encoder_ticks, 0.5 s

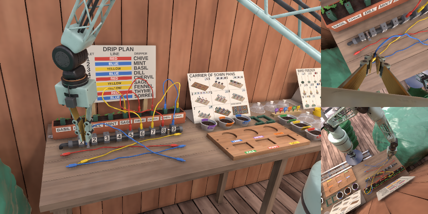R joints 50 54 90 -16 34 84, 559 -707 115, -9 -13 -99, -86 51 0, 11. Torso joints 266. Base. Camera 593 164 602, -35 -85 -38, -93 36 6
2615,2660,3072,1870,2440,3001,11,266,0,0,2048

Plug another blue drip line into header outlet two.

2575,2648,3149,1416,2383,3292,0,266,0,0,2048
